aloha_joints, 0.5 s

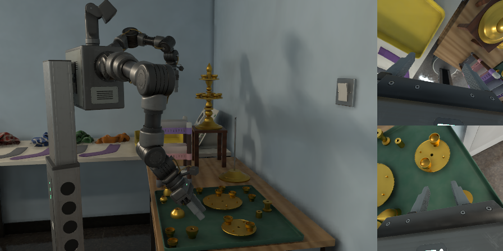R joints 7 87 -99 102 41 -34 110, 216 -674 71, 51 -38 -77, -60 -80 0, 49. L joints 124 22 -125 84 -72 33 148, 587 244 438, 0 0 -100, 0 -100 0, 110. Torso joints 845. Base. Camera -355 -1553 545, 50 85 -16, 86 -51 0
[2.158, 0.376, -2.182, 1.473, -1.258, 0.576, 2.590, 1.00, 0.114, 1.525, -1.724, 1.776, 0.711, -0.593, 1.918, 0.45, 0.845, 0.000, 0.000, 0.000]

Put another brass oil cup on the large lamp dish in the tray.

[2.157, 0.373, -2.182, 1.470, -1.258, 0.576, 2.590, 1.00, -0.122, 1.455, -1.873, 1.771, 1.156, -0.568, 1.795, 0.45, 0.844, 0.000, 0.000, 0.000]
